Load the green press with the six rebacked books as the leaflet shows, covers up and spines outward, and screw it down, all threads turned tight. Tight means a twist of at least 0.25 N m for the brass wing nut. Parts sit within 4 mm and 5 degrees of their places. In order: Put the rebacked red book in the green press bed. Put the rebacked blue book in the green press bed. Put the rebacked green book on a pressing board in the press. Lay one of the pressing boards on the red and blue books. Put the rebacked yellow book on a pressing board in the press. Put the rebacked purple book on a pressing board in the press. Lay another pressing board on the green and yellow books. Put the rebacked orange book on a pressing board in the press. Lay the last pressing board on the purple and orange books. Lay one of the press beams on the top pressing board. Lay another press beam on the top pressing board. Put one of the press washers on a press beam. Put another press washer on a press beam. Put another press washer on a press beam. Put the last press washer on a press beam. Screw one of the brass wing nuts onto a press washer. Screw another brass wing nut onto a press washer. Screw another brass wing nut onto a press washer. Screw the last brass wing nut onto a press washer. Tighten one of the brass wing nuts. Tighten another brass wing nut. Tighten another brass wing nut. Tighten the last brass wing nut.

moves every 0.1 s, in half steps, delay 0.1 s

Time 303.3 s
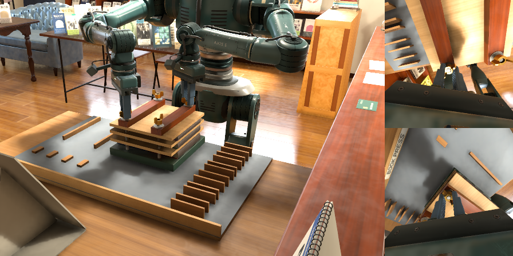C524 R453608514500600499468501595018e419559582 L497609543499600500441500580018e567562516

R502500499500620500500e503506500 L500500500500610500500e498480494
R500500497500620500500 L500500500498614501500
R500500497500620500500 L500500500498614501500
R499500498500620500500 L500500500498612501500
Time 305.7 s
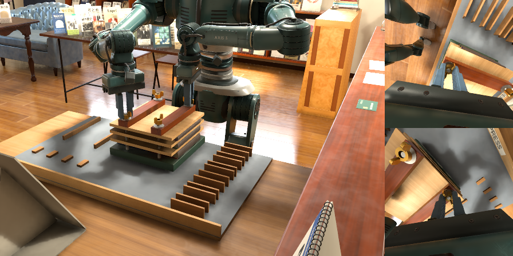C524 R453608514500600499418500443018e426575583 L497609543499600500471499404018e567550514

R500500500500478500500 L500500503500382500500
R499498498500480500500 L498500501500380500500e500506500
R499500498500480500500 L497500500500378500500
R500500500500478500500e493490501 L497500500500378500500
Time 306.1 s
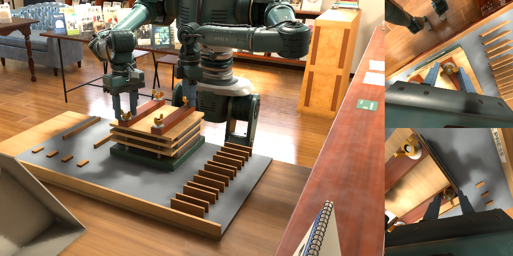C524 R453608514500600499426499432046e426575583 L497609543499600500545500411048e567552514

R498500501500478500500 L498500501500380500500
R500500500500480500500 L500500500500380500500
R500500500500480500500 L499500498500380500500
R500500500500480500500 L499500498502378499500e500506500
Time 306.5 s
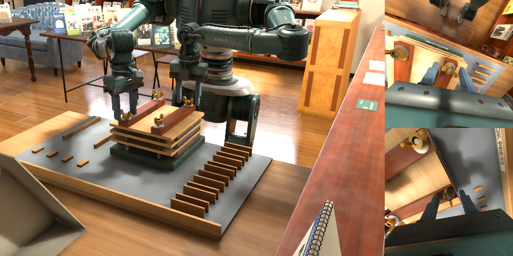C524 R453608514500600499437499422050e424573583 L497609544499600499597501478050e567555514

R500500500500480500500 L497500500500380500500
R500500500500480500500 L499500498500380500500
R500498500500480500500 L500500500500380500500
R500500500500480500500 L500500497500378500500
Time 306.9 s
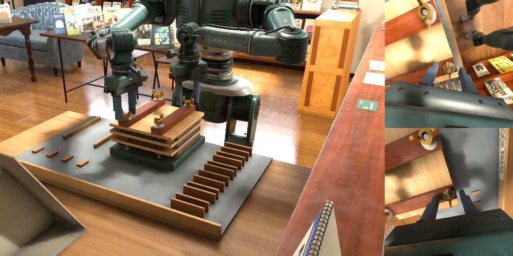C524 R453608514500600499450499414050e424573582 L496609543499600499580501560050e567557515

R500500500500478500500 L499500498500380500500
R499500498500478500500 L500500497500380500500e501508502
R499500498500480500500 L502500499500380500500
R500500500500480500500 L502500499500378500500
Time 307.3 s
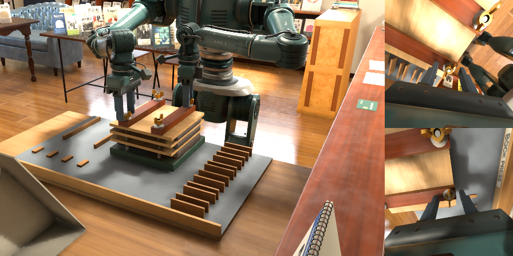C524 R453608514500600499464499407050e424572582 L497609543499600499505501600050e567559515

R500500500500480500500 L502500499501380502500
R500500500500480500500 L502500499501380502500
R500500500500480500500 L502500499502380499500e504512502
R500500500500480500500 L501502502502380499500
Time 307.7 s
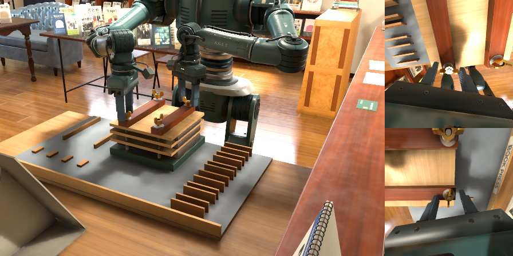C524 R453608514500600499478499402050e423571582 L497609543499600499427500568050e568563516

R500500500500480500500 L500500500500380500500
R500500500500480500460 L501500502500386500460
R500500500500488500460 L501500502500428500460
R500500500500496500460 L500500500500472500460
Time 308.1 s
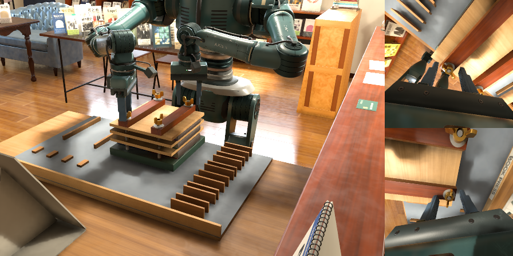C524 R453608514500600499493499400047e423571582 L497609543499600500401499489045e568566517

R500500500500500500462 L500500500500496500464
L500500500500500500500
hold
hold
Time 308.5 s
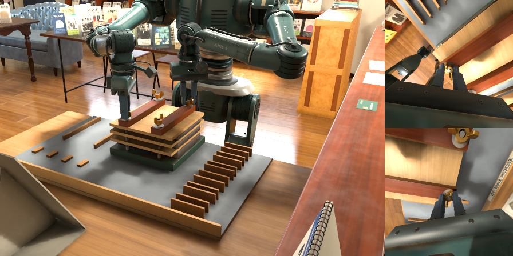C524 R453608514500600499494499400019e423571582 L497609543499600500403499477019e568567517

hold
L502500499500508500500
L502500499500550500500
L500500500500594500500e501480494
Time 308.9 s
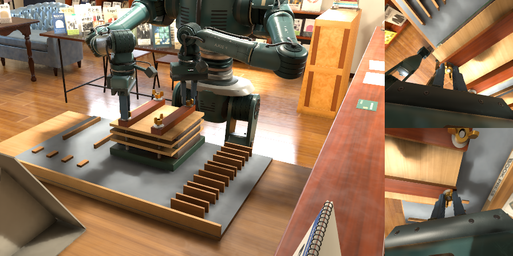C524 R453608514500600499494499400018e423571582 L497609543499600500402499482018e568567517

L500500500500616500500
L500500500500620500500
L500500500500622500500
L500500500498622501500
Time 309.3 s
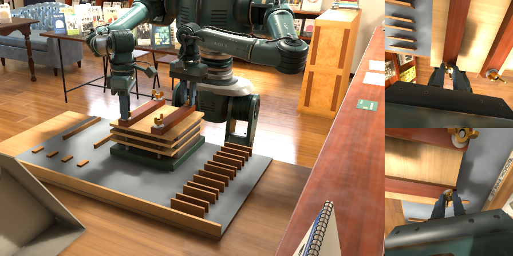C524 R453608514500600499494499400018e423571582 L497609543499600500420499560018e568563516

L500500500498622501500
L500500500500622500500e495480497
L500500500499620498500
L500500500497620500500
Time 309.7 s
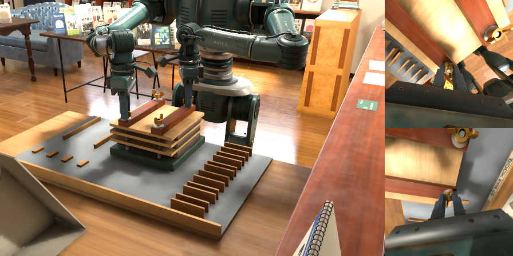C524 R453608514500600499494499400018e423571582 L497610543499600500495500600018e567560515

L500500500498620501500
L500500500498620501500
L500500500498622501500
R498500501500504500500 L500500500498622501500e500482497
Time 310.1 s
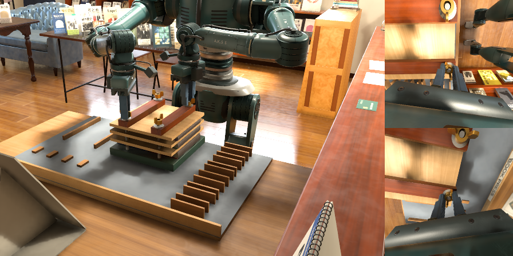C524 R453608514500600499494499400018e423571582 L497610543499600500573501568018e567558515

R498500501500532500500 L500500500498622501500
R500500503502564499500 L501500502500620500500
R501500502502580499500e504506499 L501500502500620500500
R501500502500582500500 L500500500498620501500
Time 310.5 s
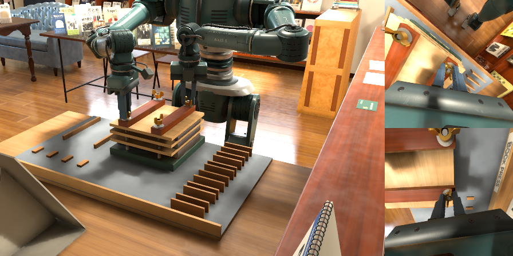C524 R453608514500600499465499406018e424572583 L497610543499600500599501488018e567555514

R501500502500584500500 L500500500498622501500
R501500502500578500500 L500500500500614500500
R501500502500550500500 L500500500500572500500e503488498
L500500500500530500500
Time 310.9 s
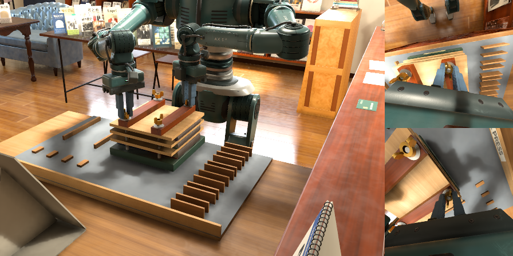C524 R453608514500600499421499439018e425574583 L497610543499600500559500419018e567553514

hold
hold
R501500502500500500526 L500500500500500500526
hold
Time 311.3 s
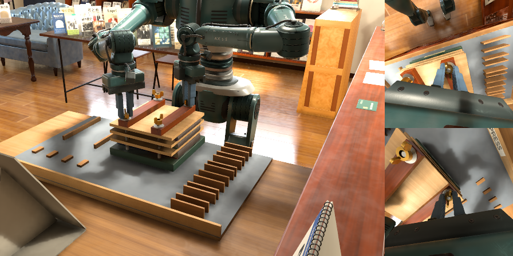C524 R453608514500600499419499442018e425575583 L497610543499600500555500416018e567552514

hold
hold
hold
hold
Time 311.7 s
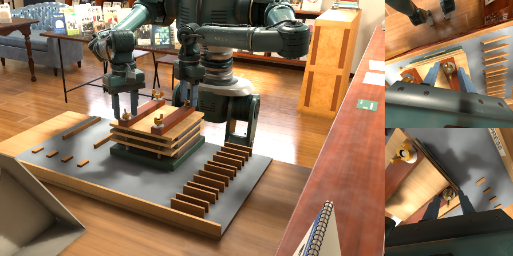C524 R453608514500600499419499442044e425575583 L497610543499600500555500416044e567552514

R500496500 L501496502
R498480501500496500500 L502480499500496500500
R496464508500486500500 L502460493500488500500
R489468521500464500500 L510454480500466500500
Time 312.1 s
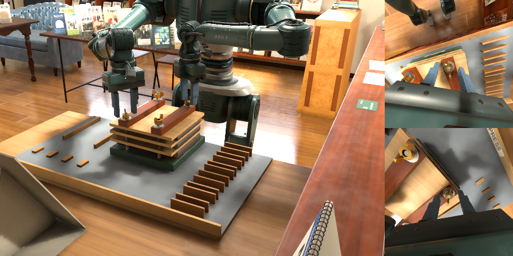C524 R452606515500600499420499440044e425574582 L497607543499600500556500417044e567551514

R481480535500440500500e458478520 L515458468500440500500
R477488546500416500500e433454534 L520474454500416500500
R475490552500402500500e426442542 L523490444500402500500
R474492558502396499500e437458546 L523498442500394500500
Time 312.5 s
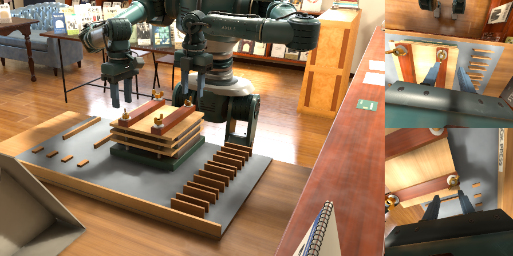C524 R449601523500600498457498410044e416569587 L501600535499600500588501452044e573547514

R479494557502394499500e452478545 L520500441500392500500
R485494552502394499500 L514498446500392500500
R490492549500394500500 L508496448502392499500
R496492546501394502500 L502496450500392500500
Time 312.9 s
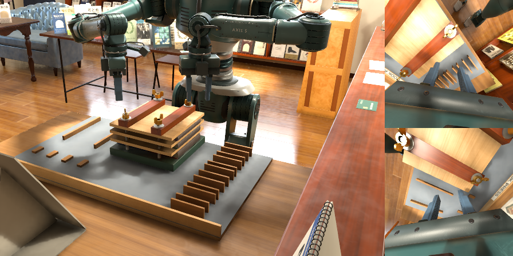C524 R445600534500600498532498405044e405563596 L504599524499600499596501528044e580547515

R502492544501394502500 L499498453500392500500e500494500
R511494540503394500500 L490498457500392500500e489494499
R518496536502394499500 L480498462500392500500e478496497
R526498533502394499500 L475500464500392500500e469498496
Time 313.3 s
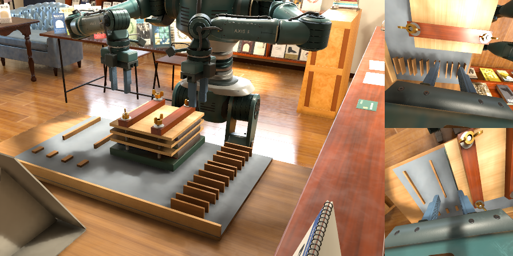C524 R446599543500600499589499454044e401561602 L503598514499600500548501588044e580547515

R531498529500394500500 L471502467500392500500
R538496526500394500500 L462500471500392500500
R548496523500394500500 L455500474500392500500
R552498521501394502500 L450502478500392500500e449500499
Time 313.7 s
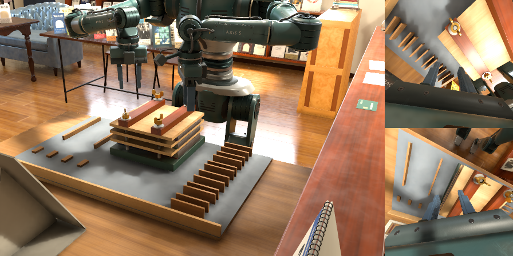C524 R453598549500600499596500529044e400560603 L496598507499600500471500596044e573547514

R555500518500394500500e510474474 L447502481500392500500e447496503
R558504516500396500500e512472470 L444500483500392500500
R558512516502400499500 L443502486500396500500
R554524511502414499500 L447516488498412501500
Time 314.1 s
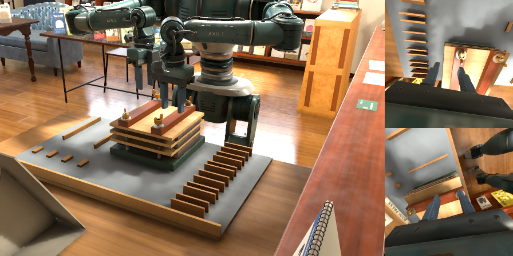C524 R464599553500600499549501587044e403556597 L485599504500600500412500548044e562547514

R546538510500430500500 L457540493498430501500
R531538507500454500500 L472548497500454500500
R517530502500474500500 L485540497500474500500
R507518499 L494522499
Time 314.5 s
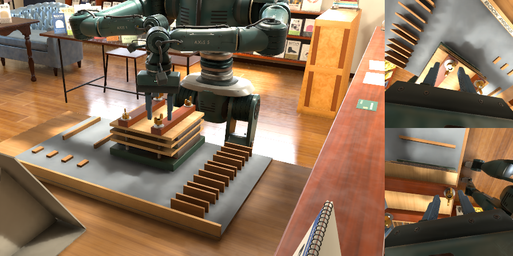C524 R473606555500600500507500600044e407559592 L477606502500600500400500505044e552551516

R503508500500496500500
L500500500
hold
hold
hold
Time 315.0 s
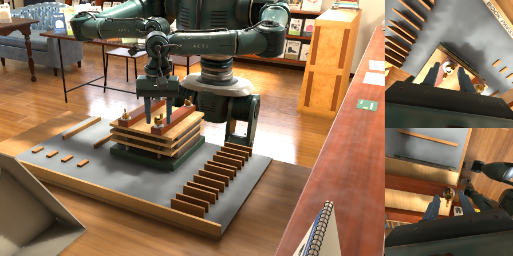C524 R473608555500600500503500600044e408560592 L477608502499600500400499503044e551552516

hold
R498500501500502500460 L500498500500500500460
R498500501500502500460 L500500500500500500460
R500500500500500500461 L500500500500500500460
L500500500500500500465
hold
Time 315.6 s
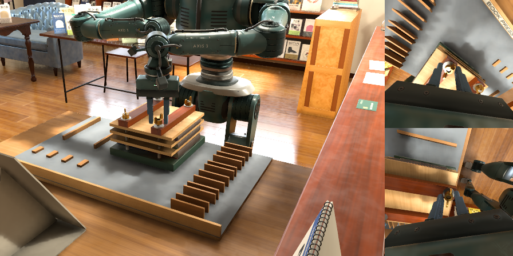C524 R473608555500600500504500600021e408560592 L477608502499600500400499503025e551552516

hold
R499500498500506500500 L500500500500508500500
R499500498500538500500 L500500500500548500500e500494500
R499500498500574500500 L498500501500592500500
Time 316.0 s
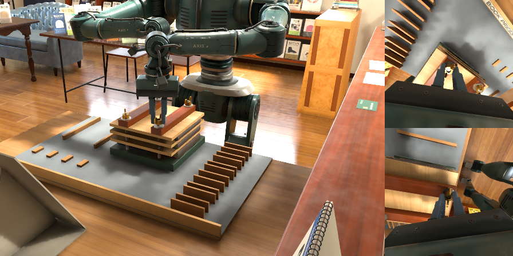C524 R473608555500600500505500600018e408561592 L476608502499600500400499505018e551552516

R499500498500592500500 L498500501500616500500
R499500498500594500500 L498500501500622500500e500494500
R499500498500594500500 L498500501500622500500
R497500500500594500500 L498500501498622501500
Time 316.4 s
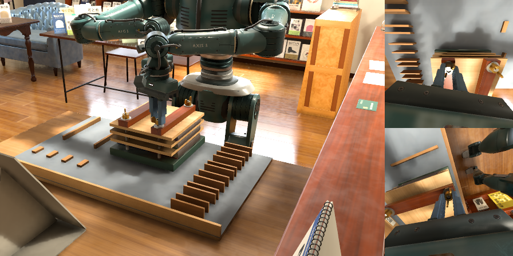C524 R473608555500600500560500580018e408563593 L476608502500600500430500572018e551551516

R497500500500594500500e500506503 L500500500498622501500e502494499
R497500500500594500500 L500500500500622500500
R498500501500594500500 L500500500500620500500
R498500501500594500500 L500500500500622500500
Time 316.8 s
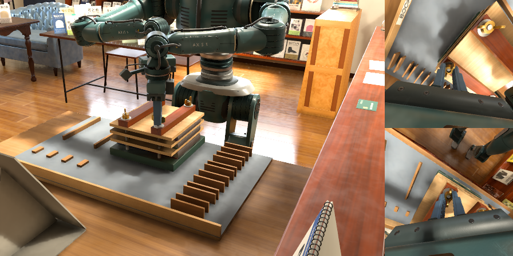C524 R473608555501600499597500525018e408565593 L476608503499600500511500599018e551550516

R498500501500594500500e500502500 L500500500498622501500e501492502
R498500501501594502500e496486498 L500500500498622501500
R498500501500594500500 L500500500498620501500
R498500501500596500500 L500500500498622501500
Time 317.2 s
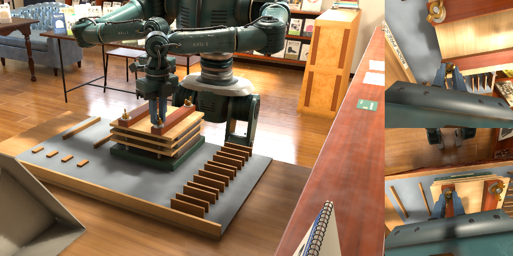C524 R473608555500600499591499458018e408565593 L476608503499600500583501555018e551550516

R498500501500596500500e503510500 L500500500498622501500
R500500503500594500500 L500500500498622501500
R500500503500594500500 L500500500498622501500e502494499
R500500503500594500500 L500500500498622501500
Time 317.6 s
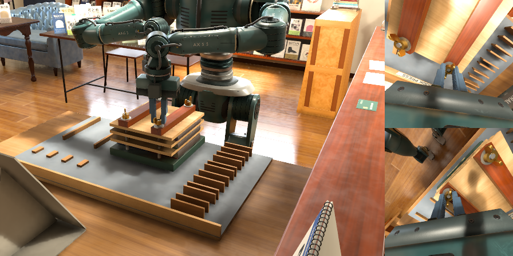C524 R472608555500600499543499410018e409567594 L477608503499600500596501471018e552550516

R501500502500594500500 L500500500498622501500
R501500502500588500500 L499500498500614500500
R501500502500558500500 L500500500500574500500e497494500
hold
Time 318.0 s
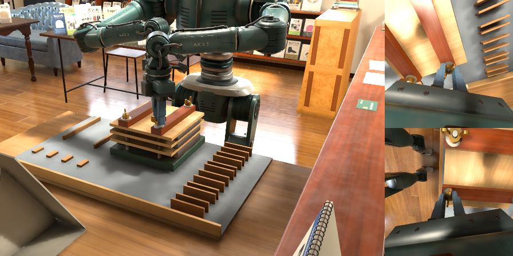C524 R472608555500600499478499402018e410571594 L477608503499600500541500409018e552550516

L498500501
hold
R500500500502492499532 L498500501500492500532
R500500500502452499500 L498500501500454500500
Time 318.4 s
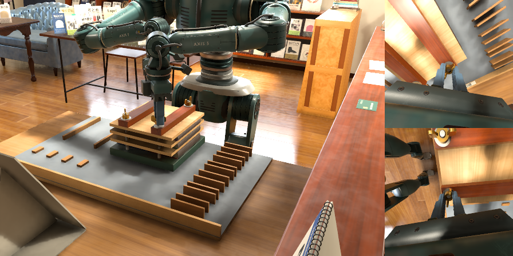C524 R472608555500600499469499405018e410571594 L477608503499600500529500404018e552549516

R500500500500408500500e492478496 L498500501500410500500
R499500498498386501500 L500500500500386500500
R499498498500382500500 L498500501500384500500e503500500
R500498500500382500500 L497500500500384500500
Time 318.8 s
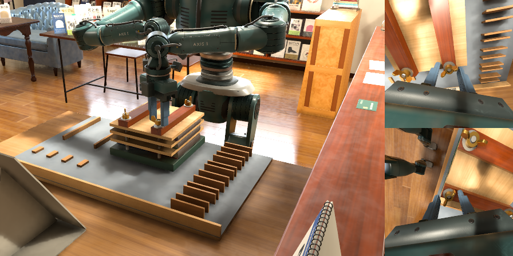C524 R472608555500600499523499403047e409568594 L477608503499600500574500432046e551550516

R500500497500382500500 L497500500500382500500
R500500497500382500500 L499500498500382500500e498502501
R502500499500382500500 L500500500500384500500
R500500500500382500500 L499500498500384500500
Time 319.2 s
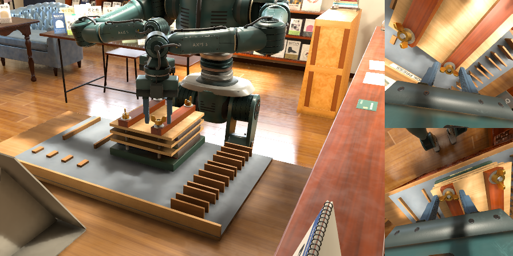C524 R473608555500600499588500453050e408564593 L476608503499600499599501510050e551550516

R501502502500382500500 L500502500500384500500e500500500
R502500499500382500500 L499500498500382500500
R502498499500382500500 L499498498500382500500
R500500500500382500500 L499500498500384500500e498504501
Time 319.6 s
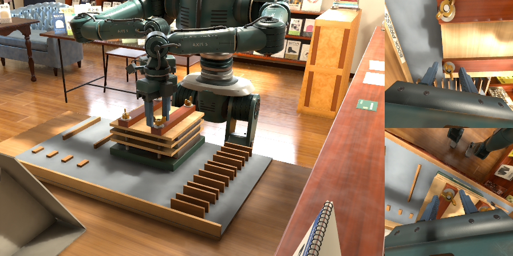C524 R473608555500600499593500536050e408561593 L476608503499600499558501581050e551550516

R501500502500382500500 L502500499500384500500
R501500502500382500500 L502500499501384502500e502500499
R501500502500382500500 L502500499501384502500
R501500502500380500500 L502500499500382500500
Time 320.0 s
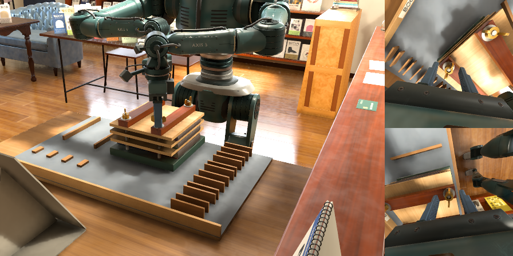C524 R473608555500600499534500594050e407559592 L476608502499600499478501598050e551551516

R500500500500380500500 L502500499502382499500e498504501
R500500500500382500500 L500500500500384500500
R500500500500382500500 L502500499500384500500e500502500
R500500503500382500500 L503502500500384500500
